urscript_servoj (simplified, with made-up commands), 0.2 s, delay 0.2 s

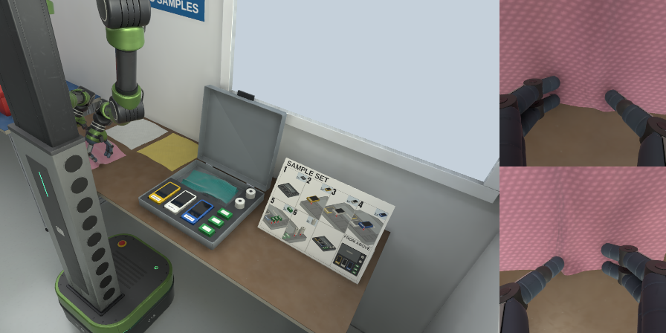R joints -69 10 61 38 -84 67, 160 175 32, 1 0 -100, 99 -11 1, 42, tips 0 -30 145, 12 29 146, -12 29 146. L joints 39 -19 90 -27 -99 -43, 184 368 24, 1 0 -100, -99 11 -1, 52, tips 0 35 146, 12 -34 147, -12 -34 147. Torso joints 824. Base. Camera -579 -1056 982, 70 40 -59, 55 -83 9
right: servoj([-1.2057, 0.1787, 1.0585, 0.6677, -1.4701, 1.1622])
right: rq_move(169)
right: set_thumb([0.000, -0.030, 0.145])
right: set_index([0.012, 0.029, 0.146])
right: set_middle([-0.012, 0.029, 0.146])
left: servoj([0.6790, -0.3364, 1.5630, -0.4752, -1.7349, -0.7420])
left: rq_move(151)
left: set_thumb([0.000, 0.035, 0.146])
left: set_index([0.012, -0.034, 0.147])
left: set_middle([-0.012, -0.034, 0.147])
set_torso([0.824])
set_base([0.000, 0.000, 0.0000])

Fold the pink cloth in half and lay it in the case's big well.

right: servoj([-1.2252, 0.1878, 1.0024, 0.6856, -1.4025, 1.1732])
right: rq_move(174)
right: set_thumb([0.000, -0.029, 0.145])
right: set_index([0.012, 0.028, 0.146])
right: set_middle([-0.012, 0.029, 0.147])
left: servoj([0.6674, -0.3329, 1.5402, -0.4847, -1.7107, -0.7514])
left: set_middle([-0.012, -0.034, 0.146])
